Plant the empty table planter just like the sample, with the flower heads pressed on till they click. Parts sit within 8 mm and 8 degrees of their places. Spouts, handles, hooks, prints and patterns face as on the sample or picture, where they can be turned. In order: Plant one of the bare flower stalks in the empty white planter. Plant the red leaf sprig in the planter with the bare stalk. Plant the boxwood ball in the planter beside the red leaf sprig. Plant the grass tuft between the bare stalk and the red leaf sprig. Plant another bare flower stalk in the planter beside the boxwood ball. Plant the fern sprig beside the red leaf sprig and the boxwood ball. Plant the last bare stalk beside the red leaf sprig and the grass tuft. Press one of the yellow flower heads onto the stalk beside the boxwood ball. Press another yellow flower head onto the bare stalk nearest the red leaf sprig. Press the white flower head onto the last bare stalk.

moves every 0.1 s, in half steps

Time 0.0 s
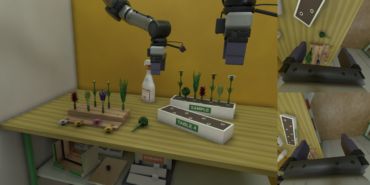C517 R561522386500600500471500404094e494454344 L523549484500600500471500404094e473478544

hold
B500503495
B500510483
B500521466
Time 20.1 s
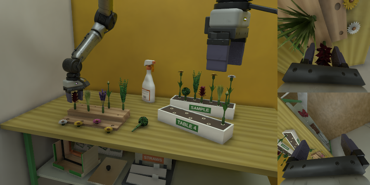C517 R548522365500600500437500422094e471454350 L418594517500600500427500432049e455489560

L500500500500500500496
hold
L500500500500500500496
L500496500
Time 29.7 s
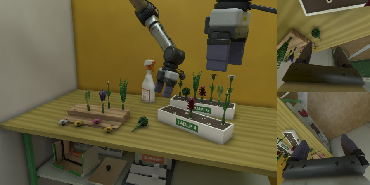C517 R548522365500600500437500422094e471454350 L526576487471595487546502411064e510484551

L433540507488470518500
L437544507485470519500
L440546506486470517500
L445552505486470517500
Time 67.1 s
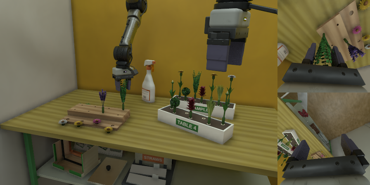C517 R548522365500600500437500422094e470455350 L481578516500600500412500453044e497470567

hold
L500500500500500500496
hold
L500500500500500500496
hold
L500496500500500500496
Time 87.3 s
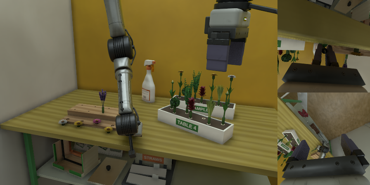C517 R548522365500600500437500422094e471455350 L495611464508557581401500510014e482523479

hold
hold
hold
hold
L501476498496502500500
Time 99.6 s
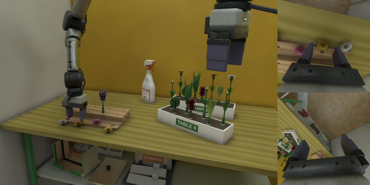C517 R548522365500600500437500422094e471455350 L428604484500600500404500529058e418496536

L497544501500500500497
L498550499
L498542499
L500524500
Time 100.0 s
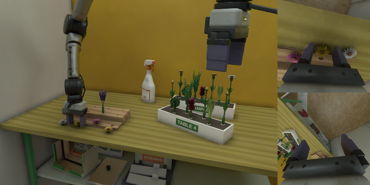C517 R548522365500600500437500422094e471455350 L428613484500600500404500529055e420501531

L500508500500500500497
L499500502
L499500502500500500497
hold
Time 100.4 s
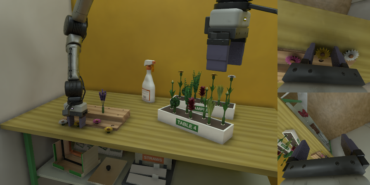C517 R548522365500600500437500422094e471455350 L428614484500600500404500529049e421501531

L500500500500500500497
hold
L500500500500500500497
hold
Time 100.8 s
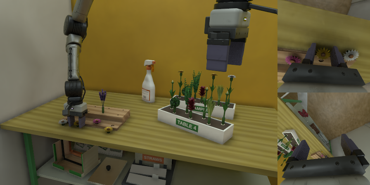C517 R548522365500600500437500422094e471455350 L428614484500600500404500529044e421501531

hold
L500500500500500500497
hold
hold
L500500500500500500497
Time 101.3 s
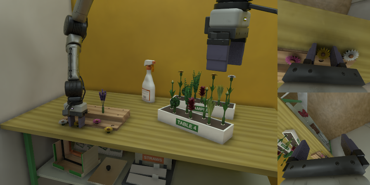C517 R548522365500600500437500422094e471455350 L428614484500600500404500529041e421501531

hold
hold
L500474500
L504444500
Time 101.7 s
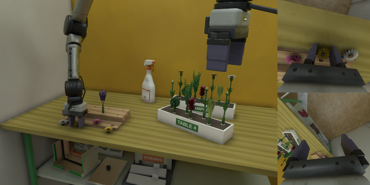C517 R548522365500600500437500422094e470455350 L428613484500600500404500529039e420500532

L520416502e487458545
L540404501e497458551
L564406500e515466552
L580416503e531480548
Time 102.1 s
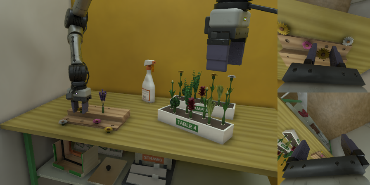C517 R548522365500600500437500422094e470454350 L435594484500600500404500529039e420492542

L595430501e544494540
L601440502e553502536
L607448503e562508529
L609452504e566512525
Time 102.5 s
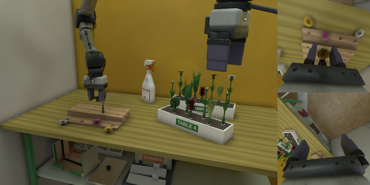C517 R548522365500600500437500422094e471454350 L456581485500600500404500529039e430492550

L609456504e570512522
L609456509e573510521
L609456513e574506522
L606456519e576500523
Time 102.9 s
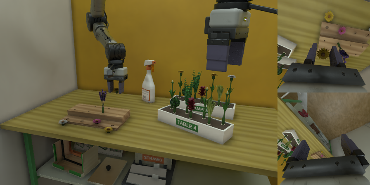C517 R548522365500600500437500422094e470455350 L478571486500600500404500529039e445494555

L606456523e576494523
L606456528
L604456531
L602456535
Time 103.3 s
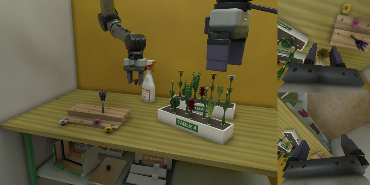C517 R548522365500600500437500422094e470455350 L500562492500600500404500529039e461491560

L602456539e570470522
L600458543e564468521
L599460544e560466519
L598464546e558466515
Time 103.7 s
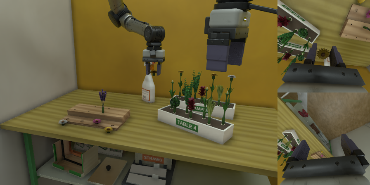C517 R548522365500600500437500422094e470455350 L521553500500600500404500529039e475484565

L598472546e555468512
L593484543e550478504
L575504534e539492496
L550526525e526506489
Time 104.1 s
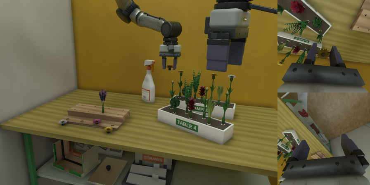C517 R548522365500600500437500422094e470455350 L540550509500600500404500529039e485480566

L525534513e513512489
L509530505
L500518500
hold
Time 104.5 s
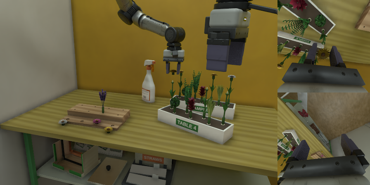C517 R548522365500600500437500422094e471455350 L543555511500600500404500529039e487482564

hold
hold
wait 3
L501512503
L502524505
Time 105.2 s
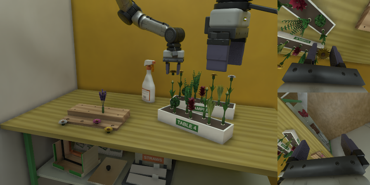C517 R548522365500600500437500422094e470455350 L543556511500600500404500529039e487482564

L501528507
L500524504
L500518500
L500512496
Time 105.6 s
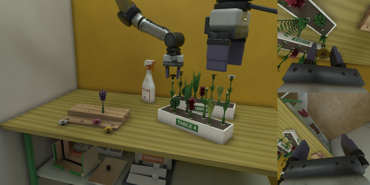C517 R548522365500600500437500422094e471455350 L543562512500600500404500529041e487484562

L499510493500500500496
L499510493500500500509
L500508496
L500506500
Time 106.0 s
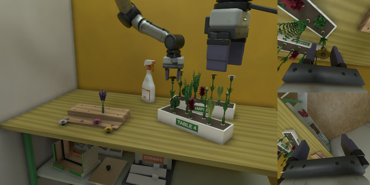C517 R548522365500600500437500422094e470455350 L543563511500600500404500529043e487486561

L499504502500500500509
hold
hold
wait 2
L503508499500500500506
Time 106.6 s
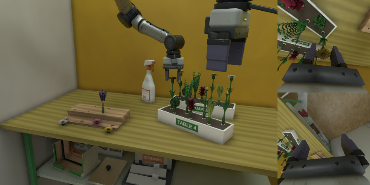C517 R548522365500600500437500422094e470455350 L543564511500600500404500529044e487486561

L503516499
L504518497
L498522499
hold
